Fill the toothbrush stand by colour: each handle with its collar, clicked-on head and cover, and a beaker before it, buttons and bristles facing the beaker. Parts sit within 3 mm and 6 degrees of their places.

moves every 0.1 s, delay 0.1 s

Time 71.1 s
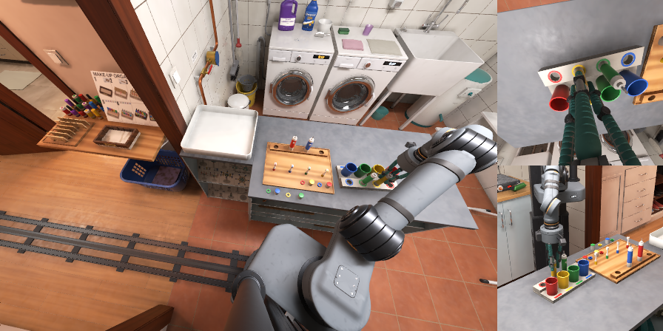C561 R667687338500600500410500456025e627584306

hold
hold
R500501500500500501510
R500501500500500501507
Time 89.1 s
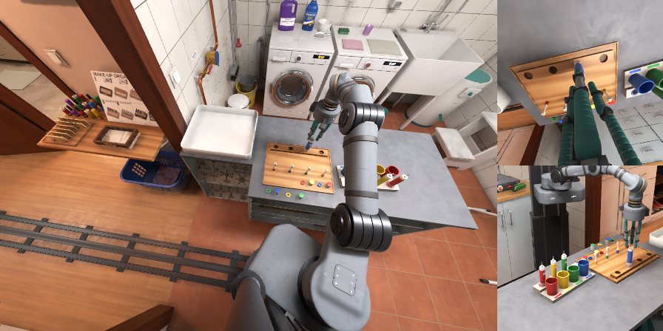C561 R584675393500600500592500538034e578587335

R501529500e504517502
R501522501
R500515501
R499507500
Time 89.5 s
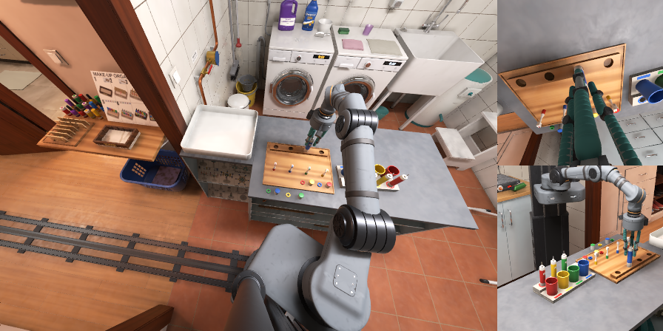C561 R584686393500600500592500538034e579594337

R500502500
hold
R501500500500500500485
hold
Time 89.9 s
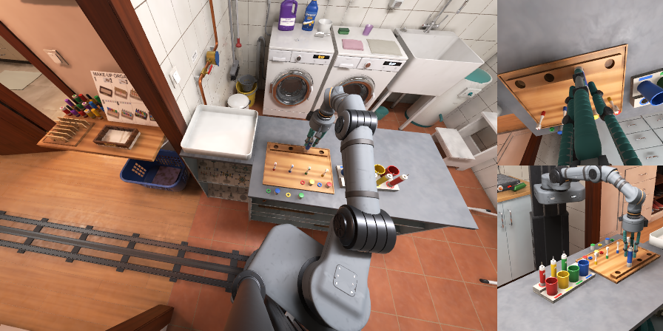C561 R584687393500600500592500538034e579595337

hold
hold
hold
hold
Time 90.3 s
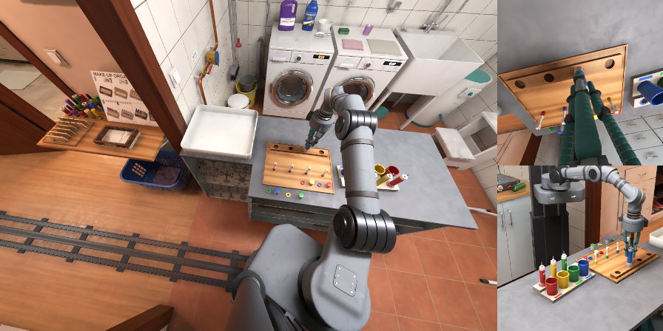C561 R584688393500600500592500538026e579595337

hold
hold
R500488500
R501476499500501500500
R506466492500507500500
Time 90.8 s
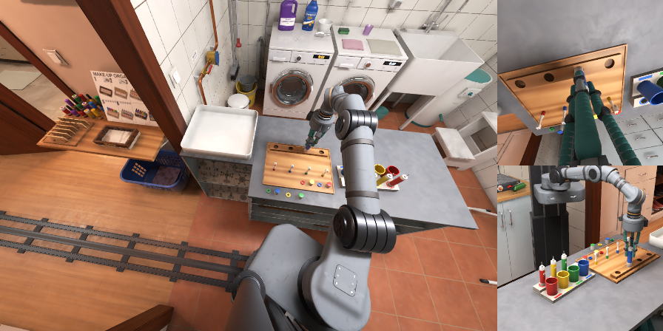C561 R584686393500600500592500538026e579594336

R511463484500515500500
R515466479500526500500
R517475477499536501500
R517483477499541501500
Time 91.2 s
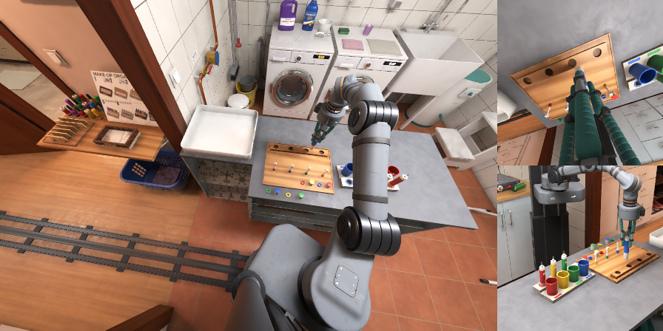C561 R588671388500600501599499517026e582581330

R517488478499543500500
R517492477499543500500
R517494476499543500500
R518497476500543500500e514488482
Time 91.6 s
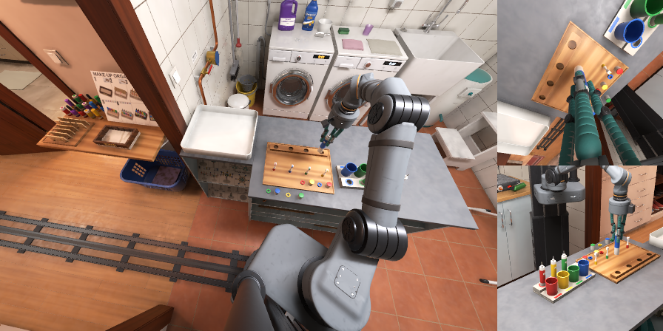C561 R596666378500600500590500456025e587571323

R518499477500543500500
R519500476499542501500
R518502476499542501500
R518504477500543500500
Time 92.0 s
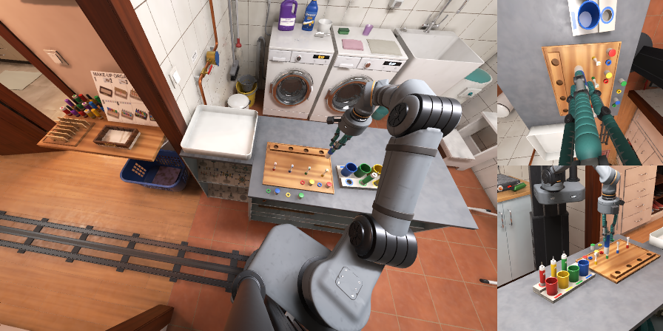C561 R605665367500600500539500408025e594565314

R519505478500543500500
R519506478499543500500
R518508478499543500500
R518509479500543499500
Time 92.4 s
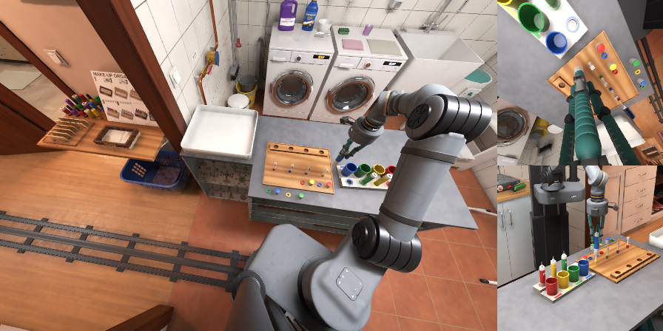C561 R612667358499600500483500401025e598563310

R519510478500543500500
R521512477500542500500
R524514476499539500500
R525515478499529500500
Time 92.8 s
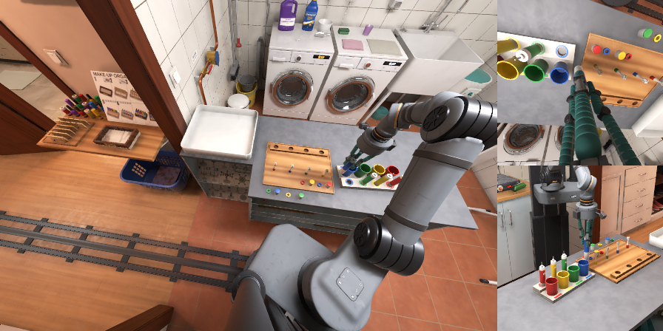C561 R621672349500600500427500431025e603561305

R524515481500517500500
R519511487500507499500
R514507494500502499500
R507503498
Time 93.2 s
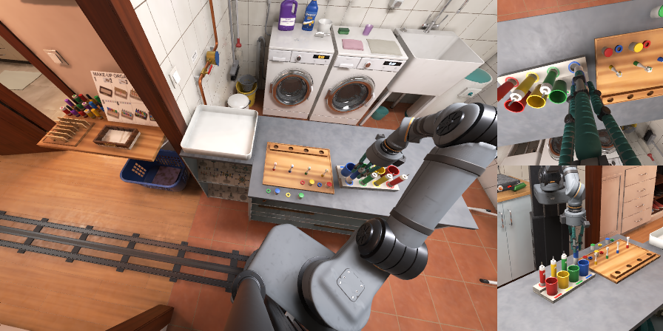C561 R630678341500600500410500456025e610563303

hold
hold
R499499500500500500500
hold
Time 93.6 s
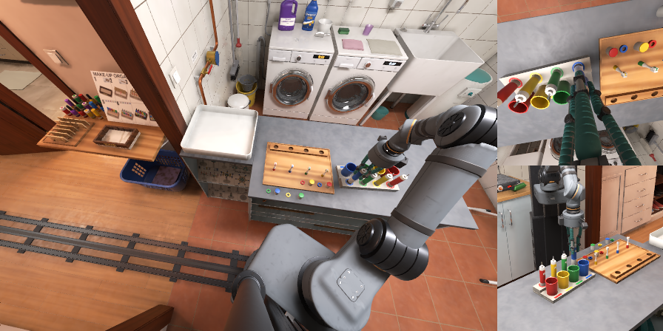C561 R632679340500600500410500456025e611564303

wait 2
R500501500
R500502501
R500504501
R500505500
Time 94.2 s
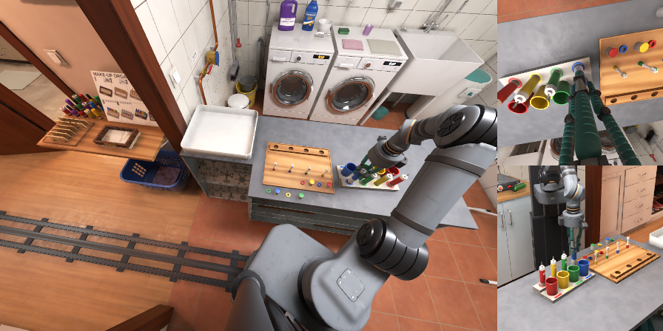C561 R632679341500600500410500456025e611564303

R500505500
R500504500
R500505500
R500505500
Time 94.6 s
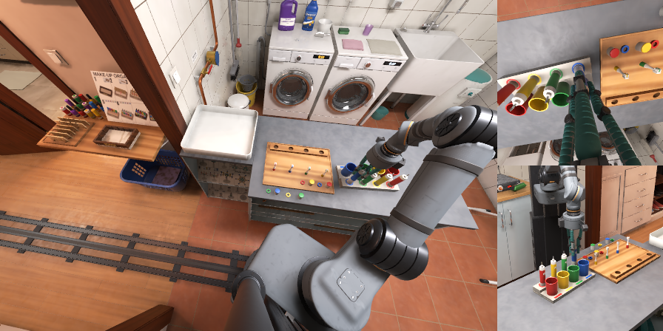C561 R632682341500600500410500456025e612566304

R500505500
R500505500
R500505500
R500504500
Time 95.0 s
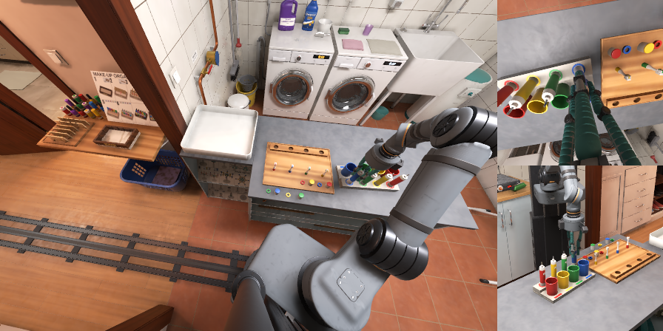C561 R632684341500600500410500456025e612567305

R500504500
R500505500
R500505500
R500504500
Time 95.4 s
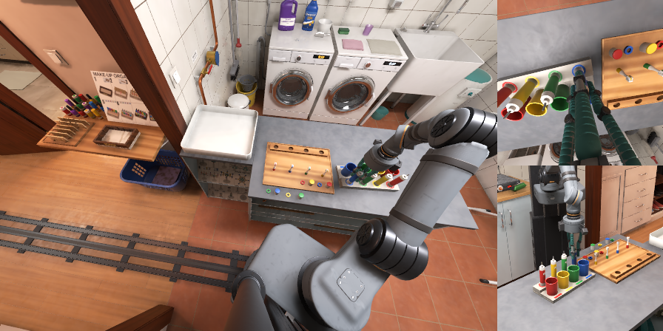C561 R632686341500600500410500456025e613568306

hold
hold
hold
R500500500500500500510
R500500500500500500507
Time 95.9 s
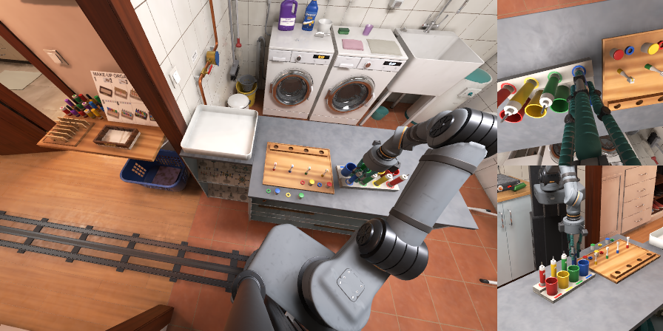C561 R632687341500600500410500456025e613569306

hold
hold
hold
hold
R500489500
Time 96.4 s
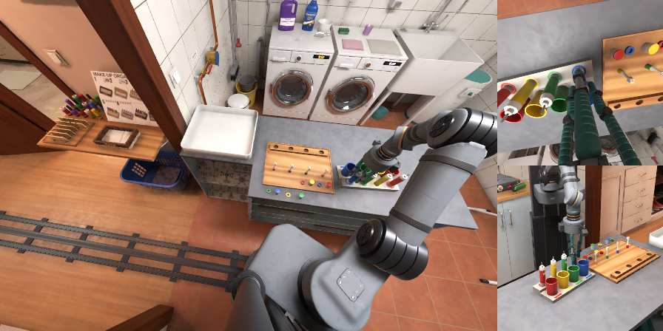C561 R632687341500600500410500456033e613569306

R500477500
R499466499
R499462499
R498464500
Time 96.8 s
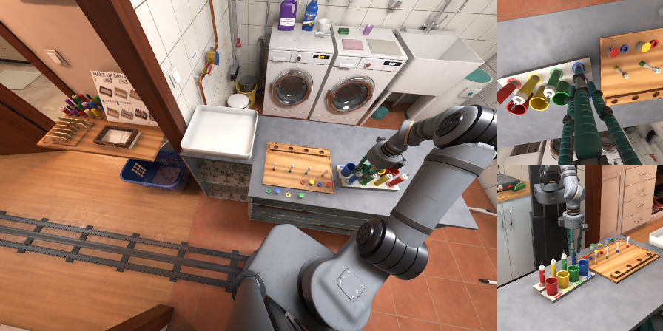C561 R632679341500600500410500456033e611564303

R493471500
R477482498500497500500
R460491496500491500500
R448499496499480500500e475489495
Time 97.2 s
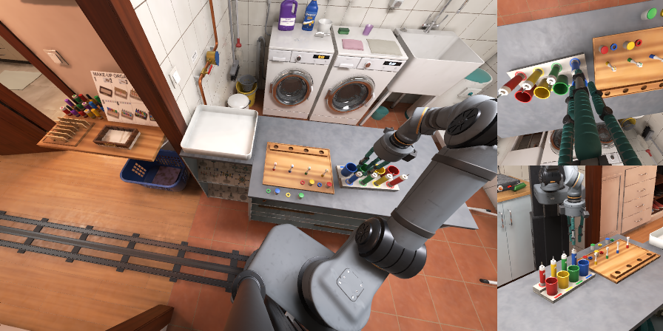C561 R625666340500600501412501453033e602554297

R442505496499471501500
R444509495499464501500
R446510496500460501500
R447512497500458501500
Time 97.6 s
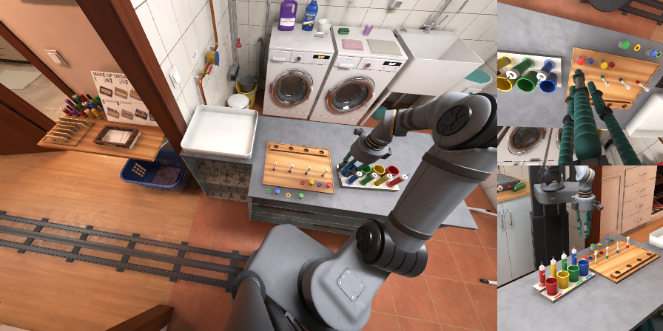C561 R605667338500600500435500424033e593552297

R447513496499458501500
R448515495499458500500
R448516496500459501500
R449517496500459501500
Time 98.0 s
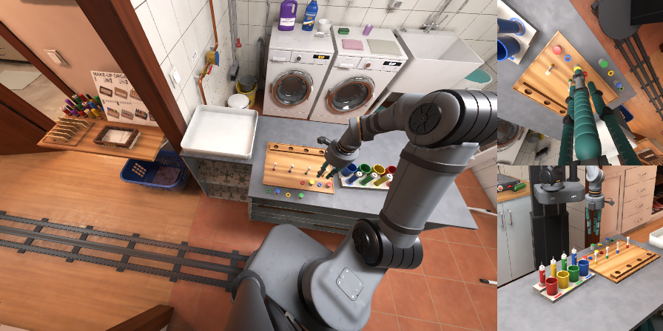C561 R579674336501600500501500400033e578552301

R450518495500459501500
R450520495500459501500
R450521495500459501500
R450523495500459501500
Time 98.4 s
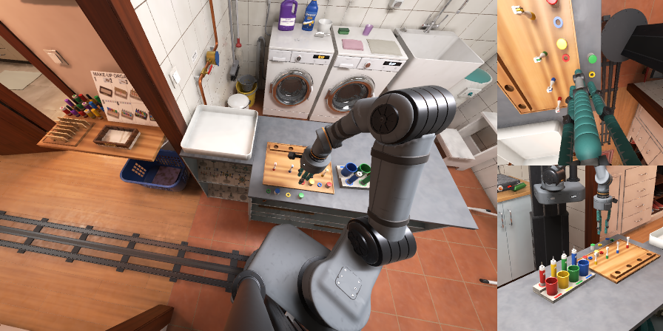C561 R557682334501600500559500419033e563557307

R451525495500461501500
R453527495500469501500
R456527495500478501500
R464525496500487501500
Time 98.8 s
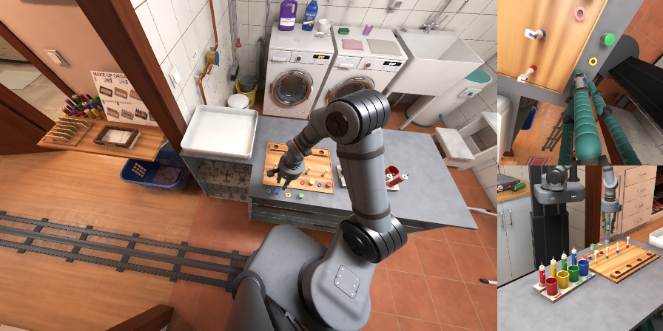C561 R539692331500600500590500456033e550563312

R472521496500494501500
R481515497
R489509498
R494504500
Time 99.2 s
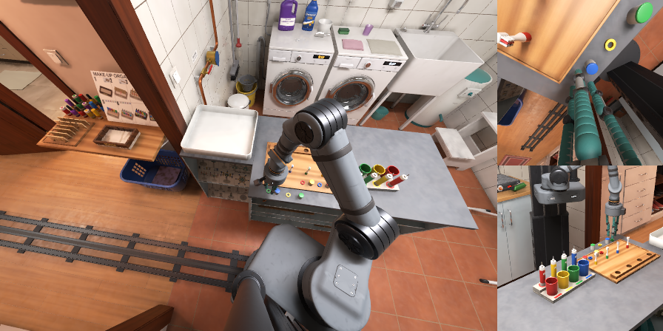C561 R527701329500600499595499468033e538571315

hold
hold
hold
hold
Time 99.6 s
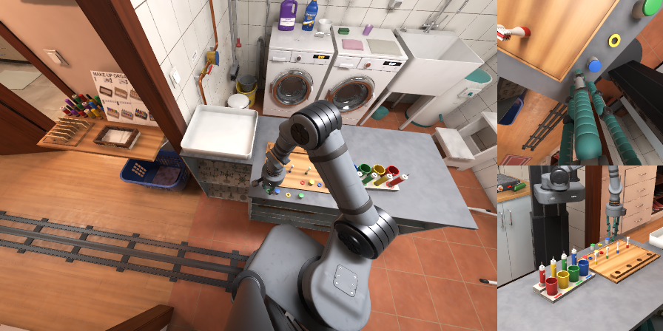C561 R525703329500600500595500468033e536572315

hold
hold
R500507499
R501514499
R501515500
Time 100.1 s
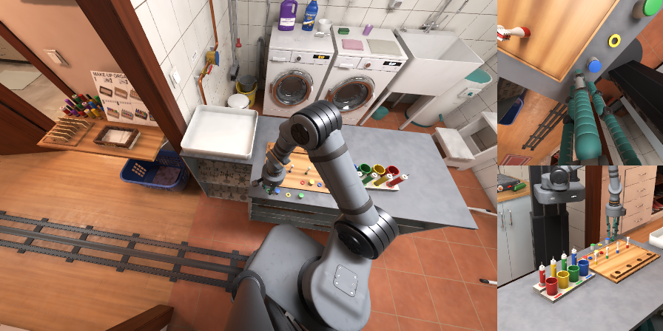C561 R525704329500600500595500468033e536573316

R500511501
R500505500501500500500
R500501500
hold
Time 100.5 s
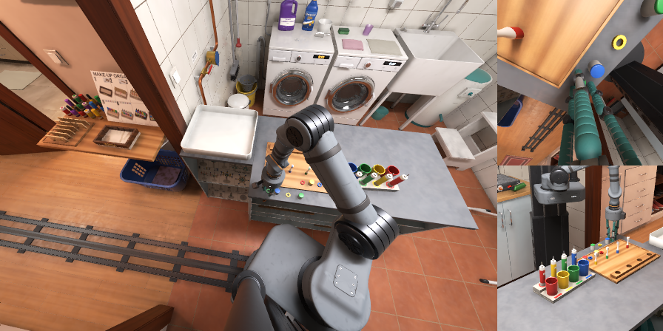C561 R525708329500600500595500468033e535577318

R500500500500500500485
hold
hold
hold
